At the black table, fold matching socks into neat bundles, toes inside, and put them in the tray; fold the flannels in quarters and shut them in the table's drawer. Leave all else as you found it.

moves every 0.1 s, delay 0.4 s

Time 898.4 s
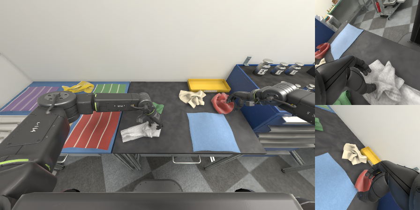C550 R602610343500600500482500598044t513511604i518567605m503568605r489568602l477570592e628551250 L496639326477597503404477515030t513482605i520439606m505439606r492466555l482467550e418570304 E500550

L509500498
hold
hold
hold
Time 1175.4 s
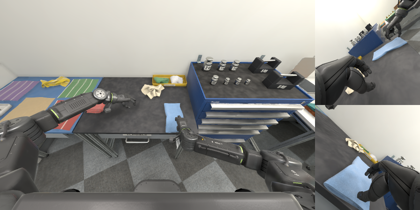C550 R532649333497591542494458590046t513510604i520568605m505569605r492533556l482533550e603602264 L457633360528595513414531460022t513478604i520443605m505443605r492466555l482467550e393577283 E500550

R501507488508495501500e504500492
R501505490506496501500
hold
hold
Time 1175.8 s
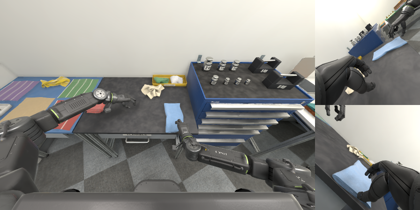C550 R532651328493585552488447584046t513510604i520568605m505569605r492533556l482533550e605603259 L457633360528595513414531460022t513478604i520443605m505443605r492466555l482467550e393577283 E500550

hold
R500500499
hold
R500501499
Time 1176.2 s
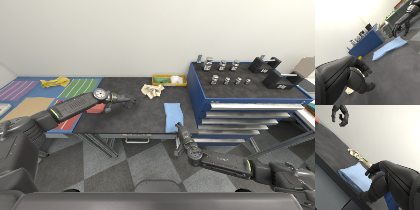C550 R532653326490582556486443581046t513510604i520568605m505569605r492533556l482533550e606602257 L457633360528595513414530460022t513478604i520443605m505443605r492466555l482467550e393577283 E500550

R500506500
R500512501
R500516502
R500516501
R500515501
R500513500
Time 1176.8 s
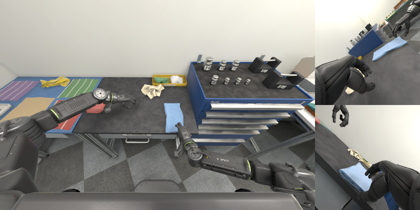C550 R532654326490582556486443581046t513510604i520568605m505569605r492533556l482533550e606603257 L457633360528595513414530460022t513478604i520443605m505443605r492466555l482467550e393577283 E500550

R500510500
R500507499
R500503498
R500501496m500499500
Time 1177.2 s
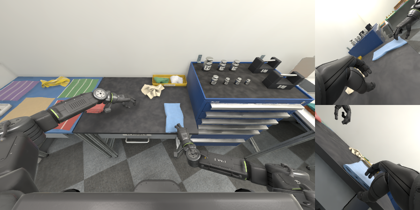C550 R532659327490582556486443581046t513510604i520568605m505569605r492533556l482533550e604605257 L457633360528595513414530460022t513478604i520443605m505443605r492466555l482467550e393577283 E500550

R500501494
R500500491
R500500489
R500500486
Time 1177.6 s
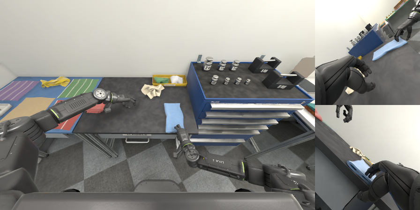C550 R532661327490582556486443581047t513510604i520569605m505570605r492533556l482533550e603606257 L457633360528595513414531460022t513478604i520443605m505443605r492466555l482467550e393577283 E500550

R500500484i500498500m500498500
R500500484
R500500487m500497500
hold
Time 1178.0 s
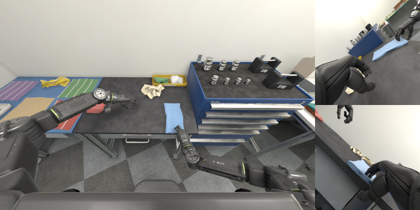C550 R532661324490582556486443581047t513510604i520569605m505570605r492533556l482533550e604606255 L457633360528595513414531460022t513478604i520443605m505443605r492466555l482467550e393577283 E500550

hold
hold
hold
R500500500t500505500i500495500m500494500
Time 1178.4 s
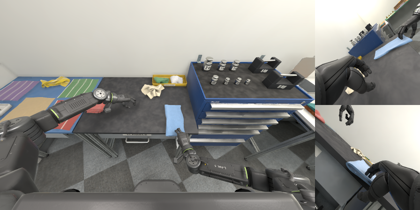C550 R532661320490582556486443581046t513510604i520569605m505569605r492533556l482533550e604606253 L457633360528595513414531460022t513478604i520443605m505443605r492466555l482467550e393577283 E500550

R500499501m500495500
R500498502t500505500i500495500m500495500
R500498502t500504500i500495500m500495500e500498505
R500497502t500504500i500495500m500495500
R500497502i500495500m500495500
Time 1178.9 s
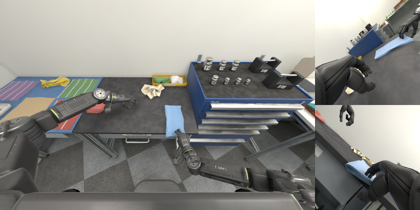C550 R532661320490582556486443581040t513514604i520567605m505567605r492533556l482533550e604606253 L457633360528595513414531460022t513478604i520443605m505443605r492466555l482467550e393577283 E500550

R500497501t500503500i500495500m500494500
R500497501t500503500i500495500m500494500
R499497501t500504500i500495500m500494499
R499497502i500494500m500493499
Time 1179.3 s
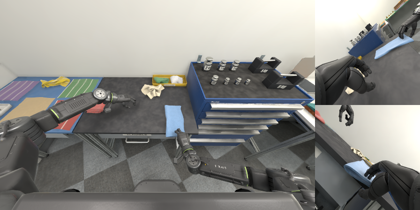C550 R532660321490582556486443581032t513518604i520563605m505563606r492533556l482533550e605605254 L457633360528595513414531460022t513478604i520443605m505443605r492466555l482467550e393577283 E500550

R499497502t499504500i500494500m500494499
R500497502t499504500i500494500m500495500
R500497502t500504500i500494500m500495500
R500497501t500504500i500494500m500495500
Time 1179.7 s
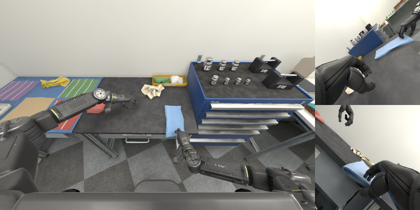C550 R532660321490582556486443581024t513521604i520558606m505558605r492533556l482533550e605605255 L457633360528595513414531460022t513478604i520443605m505443605r492466555l482467550e393577283 E500550

Rt500505500i500493500m500494500
R500499500t500505500i500492500m500494500
Rt500506499i499492499m500493499
Rt500508499i499490498m500492499
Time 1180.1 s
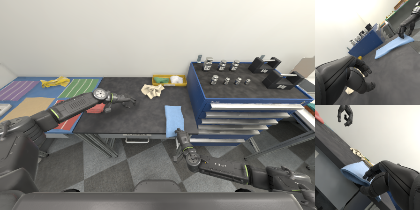C550 R532659322490582556486443581015t513524605i520552606m505553606r492533556l482533550e605605255 L457633360528595513414531460022t513478604i520443605m505443605r492466555l482467550e393577283 E500550

Rt501504499i499494498m500492498
Rt502506499i499494498m499496498
Rt503513497i497492497m499493497r500500499
Rt504520495i497491497m499491496r500500497l500500498
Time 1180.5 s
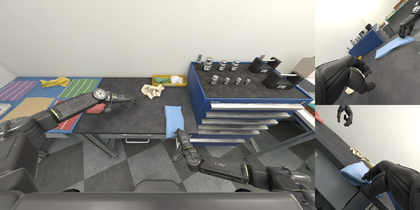C550 R531658322490582556486443581011t510524606i521547607m506549607r492533556l482533550e605605255 L457633360528595513414531460022t513478604i520443605m505443605r492466555l482467550e393577283 E500550

Rt505523493i497490496m499491496l501500498
R500499500
R500495500m499492496r500500498l501501498
R500491502r500500498l500500498
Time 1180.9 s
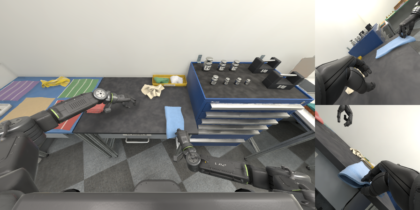C550 R531658322490582556486443581003t510527605i520541605m505545605r492533554l482533549e605605255 L457633360528595513414531460022t513478604i520443605m505443605r492466555l482467550e393577283 E500550

R501487503499501500500r500500498l500500498
R501484503r500500498l500500498
R500482503498501500500r500500498
R500482503r500500498l500500498
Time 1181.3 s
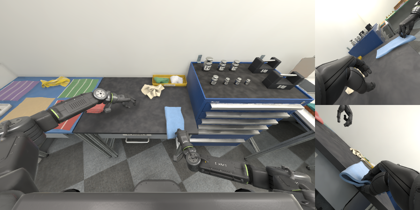C550 R531657323490582556486443581002t511528605i520542605m505544605r492533552l482534546e605605255 L457633360528595513414531460022t513478604i520443605m505443605r492466555l482467550e393577283 E500550

R500484504r500501498l500501498
R501487503499501500500
hold
R500496500r499501499
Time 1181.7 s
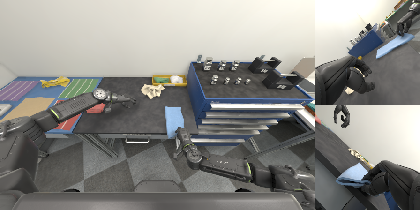C550 R531652324491583555487444582002t511528605i520541605m505544605r492533549l482534544e606603256 L457633360528595513414531460022t513478604i520443605m505443605r492466555l482467550e393577283 E500550

hold
R500499499
Rr500501499
hold
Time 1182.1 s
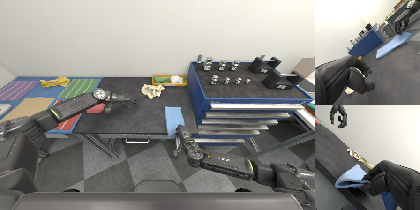C550 R532649325491584554487445583002t511528605i520541605m505544605r492535548l482535543e607602257 L457633360528595513414530460022t513478604i520443605m505443605r492466555l482467550e393577283 E500550

R500495502499500499500
R500490505497501499500r500501500
R500484509495502499500e501493513
R500481512494502499500e501492516
R500481515493502499500e500491518
R500480518492502499500e498492519
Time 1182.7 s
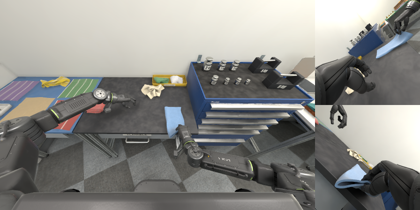C550 R532648325492584553487446583002t511528605i520541605m505544605r492536547l482535543e607602258 L457633360528595513414530460022t513478604i520443605m505443605r492466555l482467550e393577283 E500550

R500479522491503499500e497491522
R500478524491502499500e495490524
R499479527490502499500e494489526
R499481529489502499500e492489527
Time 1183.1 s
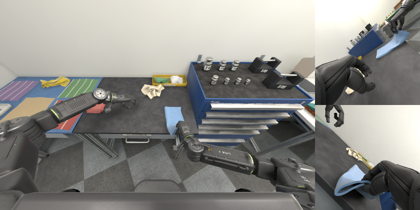C550 R532642330494588547489453587002t511528605i520541605m505544605r492536547l482535543e607599263 L457633360528595513414530460022t513478604i520443605m505443605r492466555l482467550e393577283 E500550

R499486532489502499500e489490528
R499492533488503499500e487491528
R500497534488503499500
R499501535488503499500
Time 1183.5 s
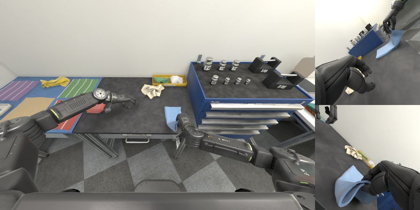C550 R532636337496592538490461592002t511528605i520541605m505544605r492536547l482535543e605596270 L457633360528595513414530460022t513478604i520443605m505443605r492466555l482467550e393577283 E500550

R500504535488503499500
R500506534488503500500
R500507531488503500500t504519494
R500508528489503500500
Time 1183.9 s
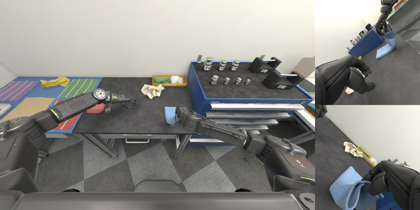C550 R531635349499597524493476597002t510528605i520541605m504543605r492536547l482535543e601593279 L457633360528595513414530460022t513478604i520443605m505443605r492466555l482467550e393577283 E500550

R500510524489502500500m500494497
R500512521489502500500
R500514518490501500500
R500516517490501500500
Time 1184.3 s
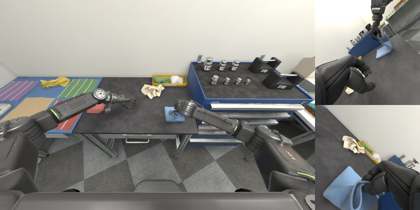C550 R531637358499599512496488599002t510528605i520541605m504543604r492536547l482535543e594592286 L457633360528595513414530460022t513478604i520443605m505443605r492466555l482467550e393577283 E500550

R500516514491501500500
R500516512492502500500
R500516510493502499500
R500515508494501499500
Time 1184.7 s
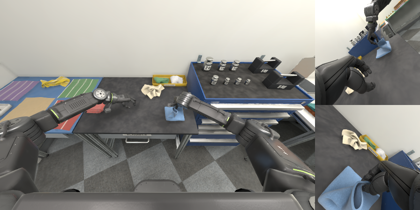C550 R531641365500600499498501600001t510528605i520541605m505543604r492536547l482535543e588591291 L457633360528595513414530460022t513478604i520443605m505443605r492466555l482467550e393577283 E500550

R500511505495501500500t504519493
hold
R501501500499500500500
hold
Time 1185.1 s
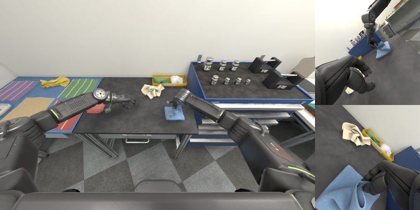C550 R531647369500599489500511599001t510528605i520541605m505543604r492536547l482535543e581592295 L457633359528595513414530460022t513478604i520443605m505443605r492466555l482467550e393577283 E500550

hold
hold
R500501500499500500500
R500502502497500500500
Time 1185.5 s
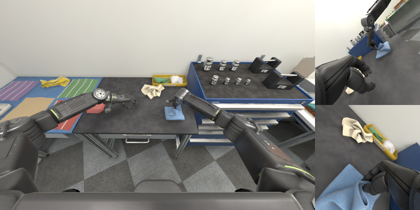C550 R531649370500599486500514599001t510528605i520541605m505543604r492536547l482535543e580592295 L457633359528595513414531460022t513478604i520443605m505443605r492466555l482467550e393577283 E500550

R499503504495500500500
R499504505493500500500
R499504504493500500500
R499503503494500500500
hold
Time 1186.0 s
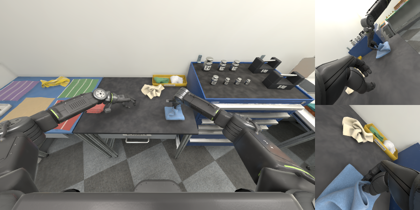C550 R531650371500598483500517598001t510528605i520540605m505543604r492536547l482535543e578591296 L457633359528595513414531460022t513478604i520443605m505443605r492466555l482467550e393577283 E500550

hold
hold
hold
Rt504517494i498494498m500495498
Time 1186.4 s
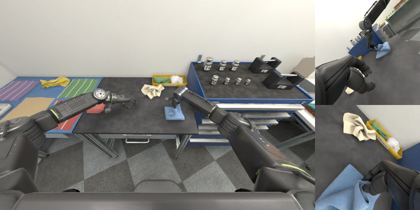C550 R530651372500597476500524597001t510528605i520540605m505543604r492536547l482535543e574590298 L457633359528595513414531460022t513478604i520443605m505443605r492466555l482467550e393577283 E500550

Rt503509497i499502500m500502500r500499503l500500502
Rt502500499i501513502m500509501r500498507l501498506
Rt502497499i501513500m500511501r500499505
Rt502495500i499512499m500510501l500499503
Rt501495500i499506499m500505500r500500502l500500502
Rt501498500i499502500m500501500
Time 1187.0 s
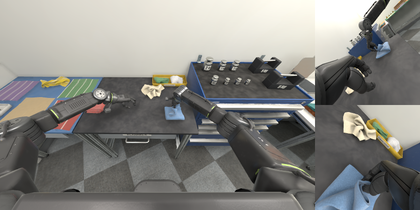C550 R530651372500597476500524597007t511528604i521548606m505549605r492534552l482533547e574590299 L457633359528595513414531460022t513478604i520443605m505443605r492466555l482467550e393577283 E500550

hold
Rt500501500i500499500r500500501l500500501
hold
Rr500499501
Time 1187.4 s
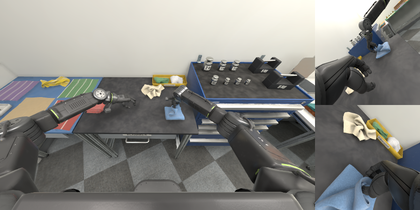C550 R530651372500597476500524597019t513524604i520555605m505555605r492534554l482533549e574590299 L457633359528595513414531460022t513478604i520443605m505443605r492466555l482467550e393577283 E500550

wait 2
R498499500
R496499500e495496504
R493498500
R491498500
R489497500
R488497501
R487497502
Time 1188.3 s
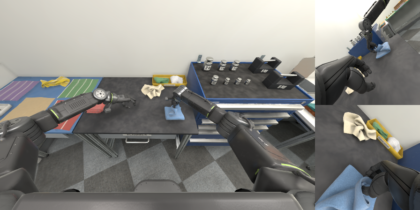C550 R529651372500597476500524597018t513524604i520555605m505555605r492534556l482533550e573590299 L457633359528595513414531460022t513478604i520443605m505443605r492466555l482467550e393577283 E500550

R488498503
R487498503
R488498503
R489498503
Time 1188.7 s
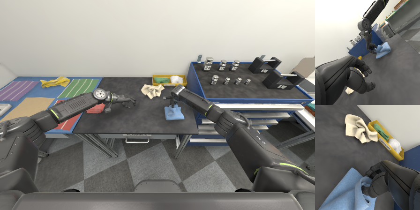C550 R526651373500597476500524597018t513524604i520555605m505555605r492534556l482533550e570589300 L457633359528595513414531460022t513478604i520443605m505443605r492466555l482467550e393577283 E500550

R490498504
R491498504
R492498503
R495499502
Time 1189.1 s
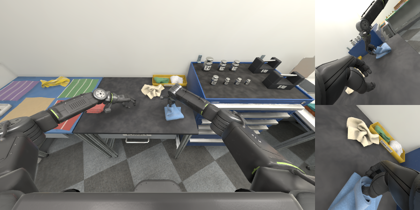C550 R521650374500597476500524597018t513524604i520555605m505555605r492534556l482533550e566589302 L457633359528595513414531460022t513478604i520443605m505443605r492466555l482467550e393577283 E500550

hold
hold
hold
hold
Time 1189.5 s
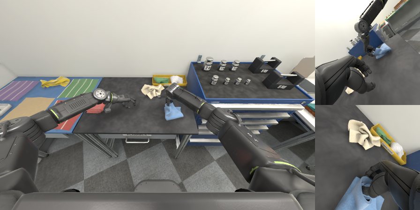C550 R518650376500597476500524597018t513524604i520555605m505555605r492534556l482533550e562588303 L457633359528595513414531460022t513478604i520443605m505443605r492466555l482467550e393577283 E500550

hold
R502499498
hold
hold
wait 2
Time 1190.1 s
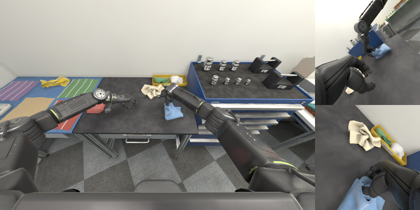C550 R518650376500597476500524597018t513524604i520555605m505555605r492534556l482533550e562588303 L457633359528595513414531460022t513478604i520443605m505443605r492466555l482467550e393577283 E500550

Rt500504500i500495500m500495500
hold
Rt500504500i500495500m500495500
Rt500505500i500495500m500494500
Rt500505500i500495500m500494500
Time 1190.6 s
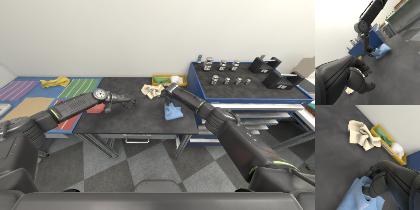C550 R518650376500597476500524597014t513526604i520553605m505553606r492534556l482533550e562588303 L457633359528595513414531460022t513478604i520443605m505443605r492466555l482467550e393577283 E500550

Rt500505500i500494500m500494500
Rt500507499i500493499m500494499
Rt501508499i500492499m500493499
Rt501504499i499492498m500493499
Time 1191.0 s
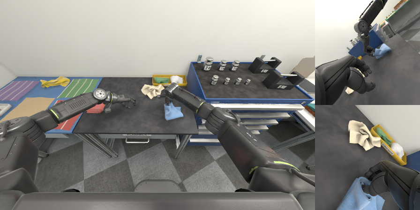C550 R518650376500597476500524597007t512528605i520549606m505547606r492534556l482533550e562588303 L457633359528595513414531460022t513478604i520443605m505443605r492466555l482467550e393577283 E500550

Rt501506498m500494498
Rt501513497i498495498m499495497
Rt501519495i497494498m499493496r500500498l500500498
Rt502522493i497492497m499492495l501500498
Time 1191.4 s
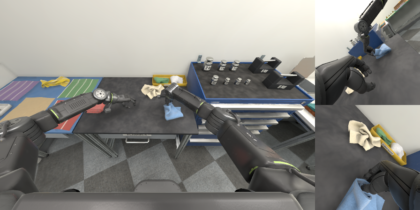C550 R518650376500597476500524597005t512527606i522544606m506544607r492534556l482533550e562588303 L457633359528595513414531460022t513478604i520443605m505443605r492466555l482467550e393577283 E500550

Rr500500497
Rl501500498
Rr500500498
Rr500500498l500500498
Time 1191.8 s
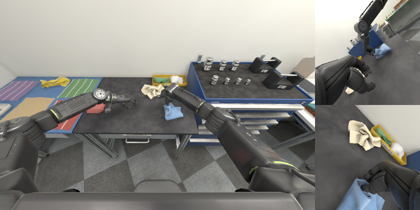C550 R518650376500597476500524597004t512528606i521545606m506543607r492534554l482533549e562588303 L457633359528595513414531460022t513478604i520443605m505443605r492466555l482467550e393577283 E500550

Rt501520494r500500498l500500498
Rr500500498
Rr500500498l500500498
Rr500500498
Rm498490495r500501498l500501498
R501498498
R503495496
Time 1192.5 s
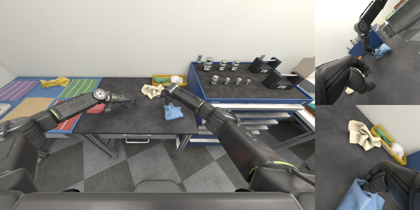C550 R518650376500597476500524597003t513528606i521544606m507544607r492533549l482533544e562588303 L457633359528595513414531460022t513478604i520443605m505443605r492466555l482467550e393577283 E500550

R505491493r499501499l500501499
R508488491501500500500
R511486489502500500500
R514486489r500501499
R516488488502500500500
